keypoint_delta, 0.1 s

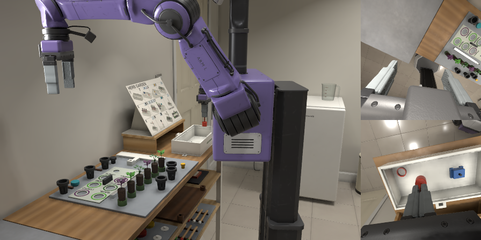R 134 441 1879, 0 100 -1, -38 -1 -93, 5. L -326 129 912, 0 100 0, 7 0 100, 94. Base. Camera 613, 0 24 97, 100 1 0

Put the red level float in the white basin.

R530541553500499499504500508 L500500500 B500500500
